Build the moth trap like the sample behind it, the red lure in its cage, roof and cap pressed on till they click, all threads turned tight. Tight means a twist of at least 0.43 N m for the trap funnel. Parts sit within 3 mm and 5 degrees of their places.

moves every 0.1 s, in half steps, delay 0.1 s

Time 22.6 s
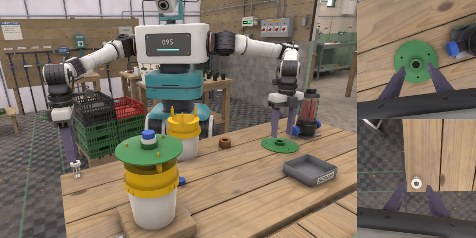C520 R410593427500600500530500405054e391532499 L602602476500600499595500530063e628525547

L499530501
L500534500
L500530500e503482484
L500522500
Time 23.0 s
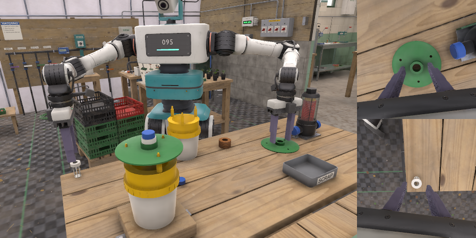C520 R410593427500600500530500405054e391532499 L601608476500600500595500530063e628524545

L500510500500500500500
hold
L500500500
L500500500500500500470
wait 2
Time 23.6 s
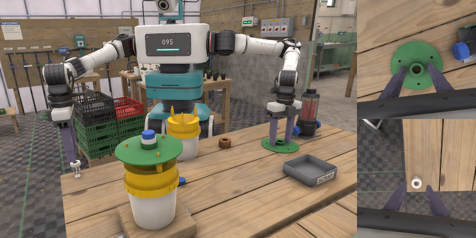C520 R410593427500600500530500405054e391532499 L601610476500600500595500530063e628522543

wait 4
L500500500500500500495
hold
hold
L499482499500500500504
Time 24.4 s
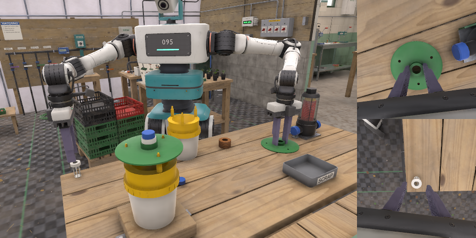C520 R410593427500600500530500405054e391532499 L601610476500600500595500530036e628522543

L496464499500502500500
L481450497500506500500
L464440492501510499500
L446434489503512500500e504498466
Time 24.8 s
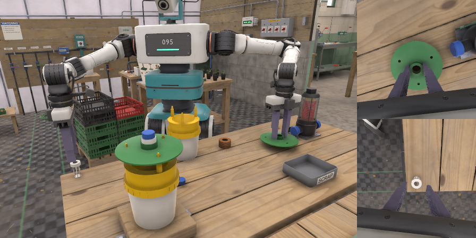C520 R410593427500600500530500405054e391532499 L597600475500600500596500526036e629521543

L433430485501514501500e503496452
L424430483500516500500e504486439
L421434483500516500500e500480428
L418438483501514501500
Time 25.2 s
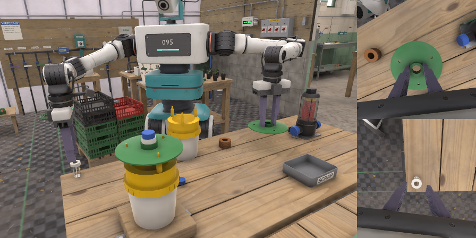C520 R410593427500600500530500405054e391532499 L583586472501600500599499517036e629520534

L417440482501514501500
L415440481499516501500
L413442481500516503500
L413446481501516501500
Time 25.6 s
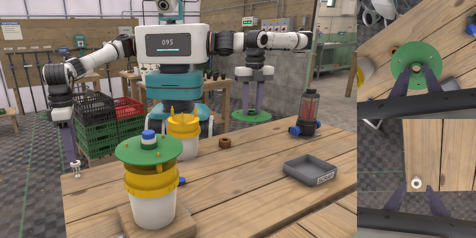C520 R410593427500600500530500405054e391532499 L562571468500600500600500503036e625510509

L411448480500514500500e452442409
L410448481499514501500e444440418
L410450481500516503500e436444424
L407456481500516503500
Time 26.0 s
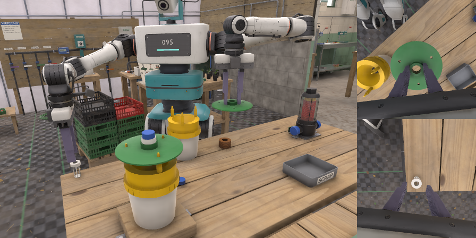C520 R410593427500600500530500405054e391532499 L545561464501600500600499493036e616500493

L404462479499514501500
L404470479500514500500
L408478480500514500500
L424496483499512501500e433480461
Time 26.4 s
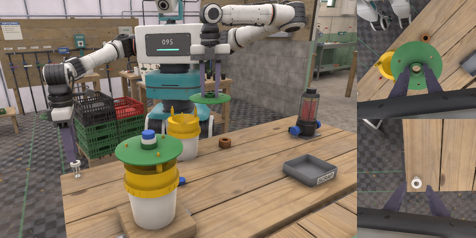C520 R410593427500600500530500405054e391532499 L524553459501600501598499482036e598490478

L441514488500510503500e453490474
L464526492500508503500
L484530497499506501500
L496520499
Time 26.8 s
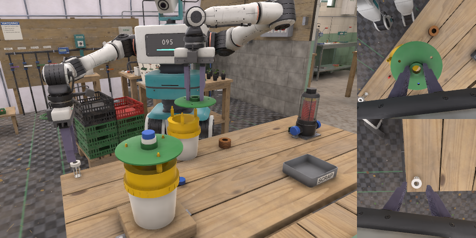C520 R410593427500600500530500405054e391532499 L512557457500600501597500475036e586487470

hold
hold
L485502508500506500500
L468506515500514500500
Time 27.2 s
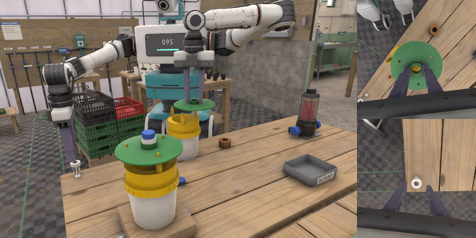C520 R410593427500600500530500405054e391532499 L512559457500600500597500474036e586489470

R500500500 L460508518500516500500
L461510516500514500500
L472510513500510500500
L485512508500506500500
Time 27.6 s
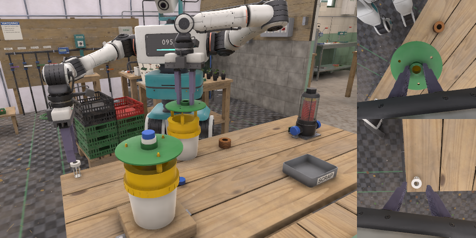C520 R410593427500600500530500405054e391532499 L503561461501600500593499463036e578489466

L493514502
L497518500
L500518500
L501524501
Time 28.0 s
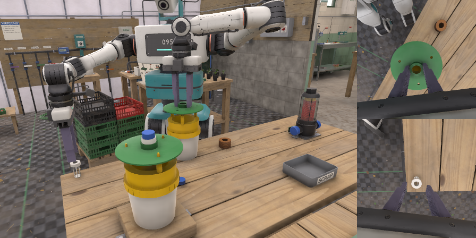C520 R410593427500600500530500405054e391532499 L502563461500600500592500462036e577489465

L501534501
L501544501
R500502497 L503554500e497516495
R498504496500500500500 L503562500
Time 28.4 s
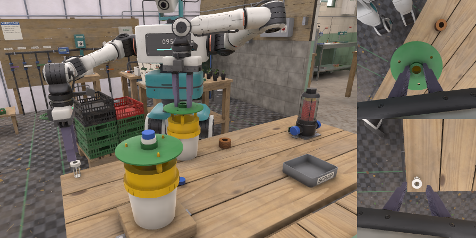C520 R410592427500600500530500405054e391532499 L502563461500600499592500461036e577490465

L500502494500500500500
hold
L498504496500500500500
hold
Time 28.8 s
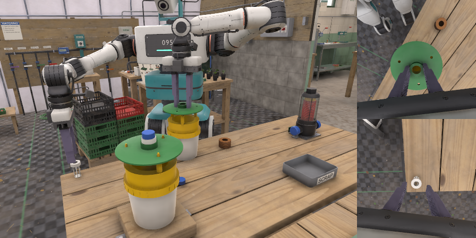C520 R410593426500600500530500405054e391532499 L502563460500600499592500461036e577489466

hold
L501490501
L504478501500498500500
L511478497500490500500
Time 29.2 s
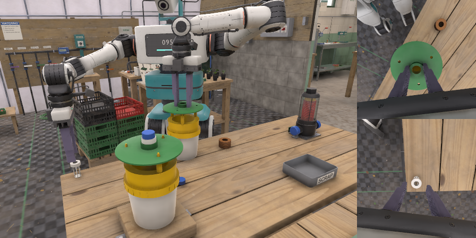C520 R410593427500600500530500405054e391532499 L502562460500600499592500461036e577489466

R501500501 L517488493500484500500
L522494490503480500500
L526496491501478499500
L526498491500478500500
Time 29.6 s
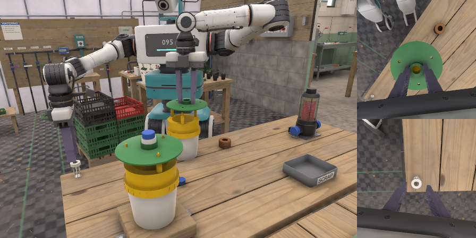C520 R410593427500600500530500405054e391532499 L506559459500600500596500473036e580488467

L526498491500478500500
L524500492501480499500
L518500495501484499500
L511500497
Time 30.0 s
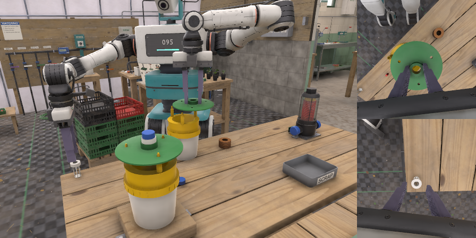C520 R410593427500600500530500405054e391532499 L512559457500600501599500489036e585489469

L504500498500498500500
L500500500
hold
L496500502
L482502508
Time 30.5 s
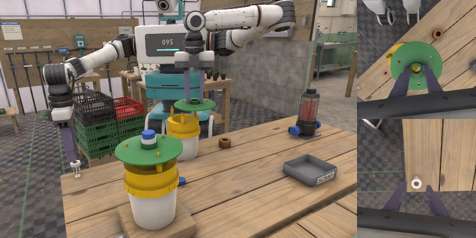C520 R410593427500600500530500405054e391532499 L512559457500600501600500491036e586489470

L468506515
L460508518e464490486
L461510516e462490488
L471512512
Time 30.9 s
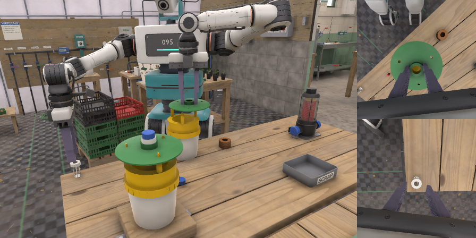C520 R410593427500600500530500405054e391532499 L506560460501600501600500491036e581488467

L483512507
L495514503
L499516501
L500518500
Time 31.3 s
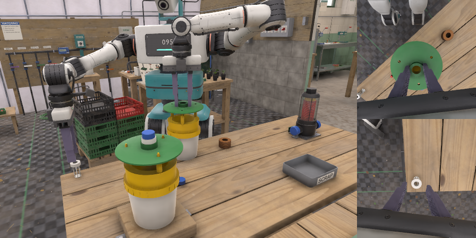C520 R410593427500600500530500405054e391532499 L502563461500600501600500491036e577488466

L500520500
L500520500
L501526501
L501536501
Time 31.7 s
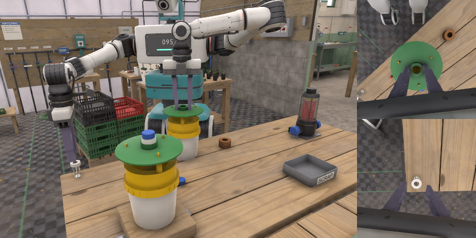C520 R410593427500600500530500405054e391532499 L502566461500600500600500491036e576489465

L503544500
L503546500
hold
hold
L501528501
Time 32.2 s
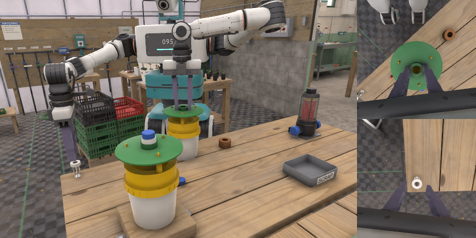C520 R410593427500600500530500405054e391532499 L502566461500600500600500491036e576490465

L501514501
L500502500
L500492500
hold
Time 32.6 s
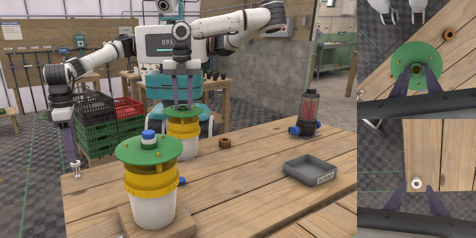C520 R410593427500600500530500405054e391532499 L502566461500600500600500491036e577490465

L500494500
hold
hold
R501516501 L500504500
R503532503 L500508500500500500526
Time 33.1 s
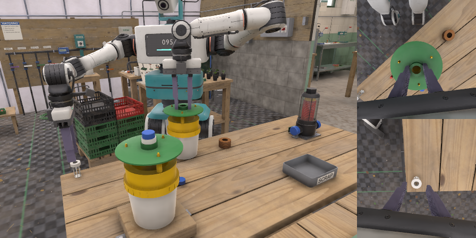C520 R410593427500600500530500405054e391532499 L502565461500600501600500491036e577490465

R503538503 L500508500
R501532501
R501518499
R500508500
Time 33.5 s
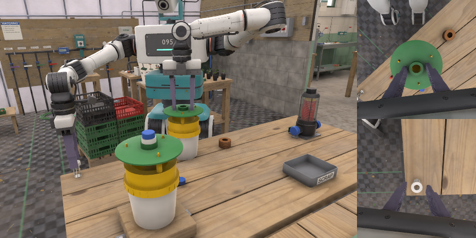C520 R411600427500600500530500405054e391535500 L502566461500600501600500491062e577490465

hold
R499500499500500500472
hold
R500500500
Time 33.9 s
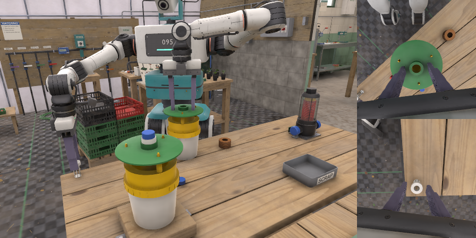C520 R411601427500600500530500405054e391535500 L502566461500600501600500491062e577490465

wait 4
R500500500500500500493
hold
R500500500500500500504
hold
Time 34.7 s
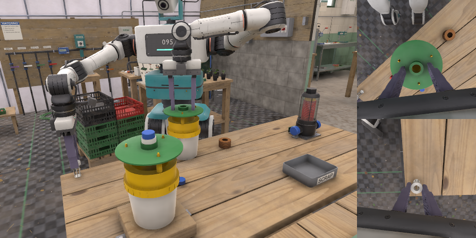C520 R411600427500600500530500405031e391535500 L502566461500600501600500491062e577490465

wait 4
R503482500500500500506 L500486500e502486504
R506462500 L503468497500500500495
R516442506 L508458491500498500500
R532432512 L517458481500496500500
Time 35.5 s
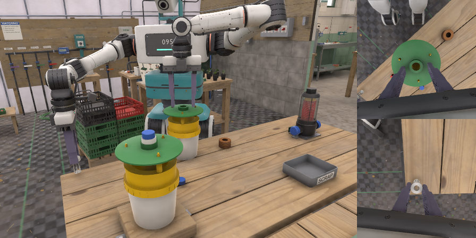C520 R411595427500600500530500405031e391533500 L503561461500600501600500491060e577488466

R549424517 L535462461500496500496
R562420521 L548470443500496500500
R569422524e508460485 L557482433500496500496
R572426527e506440484 L562492427500494500500
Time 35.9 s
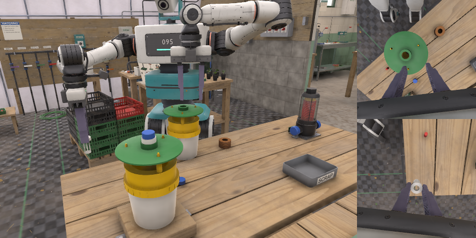C520 R423578432500600499530499405031e391528498 L511554451500600501600500494049e583487469

R577428528e509426484 L565502424499494499496
R580432528e515426484 L565510424499494499500
R582438528e525428484 L565520424499494499496
R585442531e528434487 L564530426499496499500
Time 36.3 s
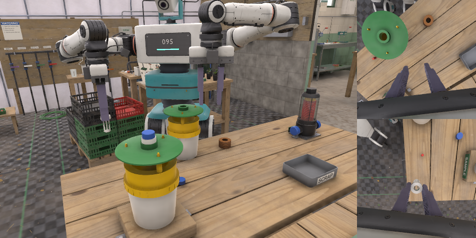C520 R440562438499600499530500405031e393513495 L525555434500600501600500499041e590490471

R587446532e539442484 L558540432499496499496
R590450532e544456483 L553550437497494500500
R591456533e549458484 L541560451497494500500
R594460533e555452487 L529560464499496499500
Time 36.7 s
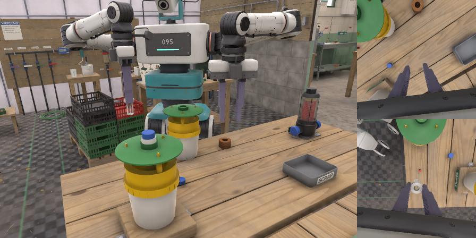C520 R460551445499600500530500405031e401500491 L538564420500600501600500503037e593496471

R595468534e560462487 L514550481
R597474536 L505538491497498500500
R600482535 L500520497497498500497
R600494535 L500506500
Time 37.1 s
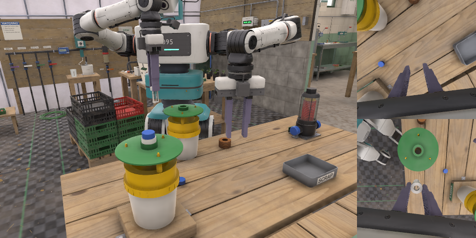C520 R481544453499600500530500405031e414492488 L541575416500600500600500505037e593500470

R590506532
R575516527
R552524520
R530526511
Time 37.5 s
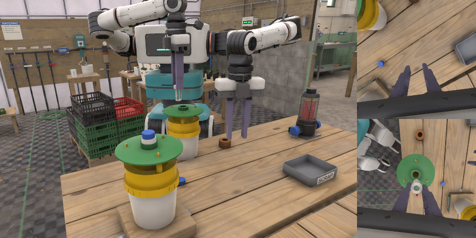C520 R499546460499600500530500405031e429491486 L541575416500600500600500505034e593501470

R513518504
hold
R500500500
hold
R499500501
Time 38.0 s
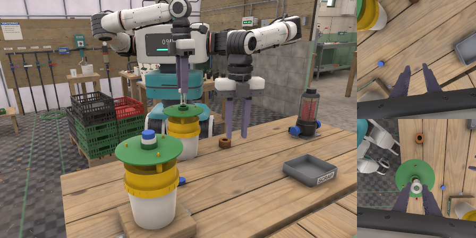C520 R502549461500600500530500405031e432492486 L541575416500600500600500505034e593501470

R499504504
R500510508
R499514507
R499518501
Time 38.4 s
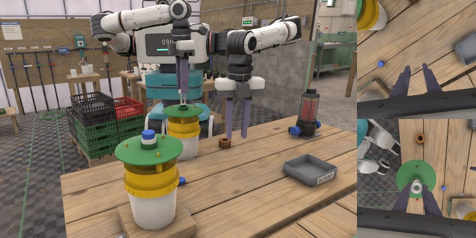C520 R502550462500600500530500405031e431493486 L541575416500600500600500505034e593501470

R500526500
R500534500
R500538500
R500538500
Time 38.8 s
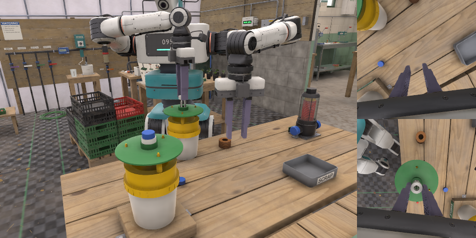C520 R502557462500600500530500405031e431496485 L541575416500600500600500505034e593501470

R500530500
R500522500
hold
R500502500
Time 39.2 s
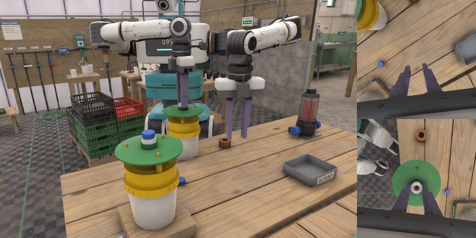C520 R502563462500600500530500405031e430499484 L541575416500600500600500505034e593501470

hold
hold
R500500500500500500523
hold
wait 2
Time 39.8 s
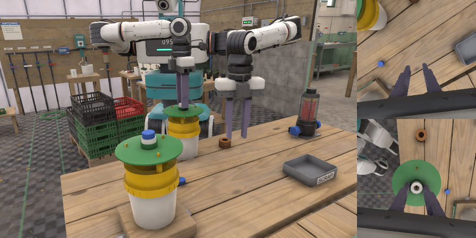C520 R502563462500600500530500405050e430499484 L541575416500600500600500505034e593501470

hold
hold
R500490500 L490504502
R500474500 L474508509
R493460505 L450514517
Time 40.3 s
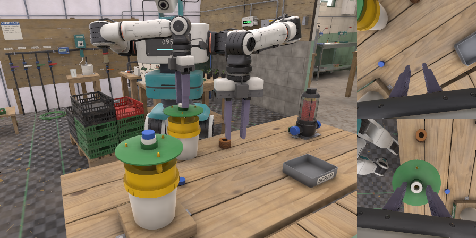C520 R502561462500600500530500405054e430499484 L540575417500600500600500505034e592501470

R478452513 L429520522
R460450521 L415522526e452498476
R441448530 L405522528e440494474
R429452541 L400522531
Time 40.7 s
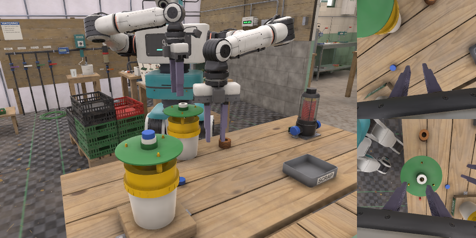C520 R496551466500600500530500405054e426494486 L523580422500600500600500505034e585501466

R419458546 L400522531501500501500
R418464547 L400522531
R415468547e419474540 L400522531
R414472549e417466552 L400522531
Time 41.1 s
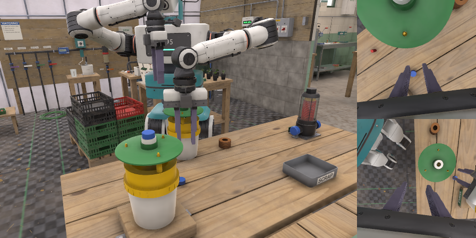C520 R478541475500600499530499405054e408490491 L501585428500600500600500505034e569502460

R414476549e420480554 L400524531
R414482549e422498554 L401526530
R414486549e422508557 L403530531
R418492547e430512558 L410532529
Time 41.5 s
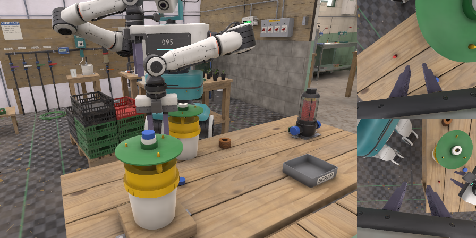C520 R459536486500600499530499405054e390486503 L479590435500600501600500505034e550506458

R427502542e438518555 L421536526
R444512530e453520544 L442538518
R464520519e469518529 L465536509
R484518509 L483526504
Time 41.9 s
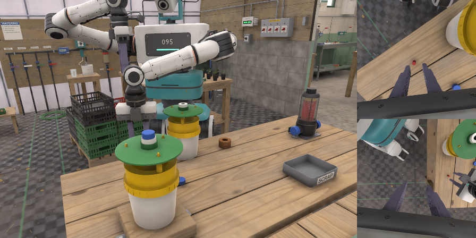C520 R444538494500600499530499405054e376489515 L463598440500600501600500505034e534511460

R496510504
L500502500
R500500500
hold
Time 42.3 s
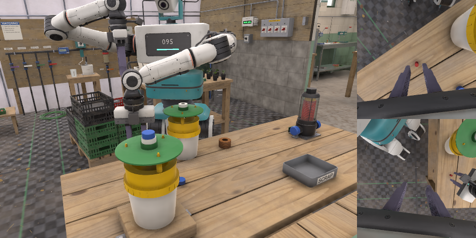C520 R443540495500600500530500405054e374491517 L462601440500600500600500505034e531513460

L500508500
L501522501
L502532504
L500532503
L500524500
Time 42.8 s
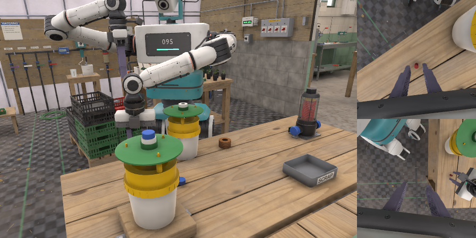C520 R443539495500600500530500405054e374491517 L462606441500600500600500505034e531516461

hold
L499502499
L500500500500500500475
L500500500
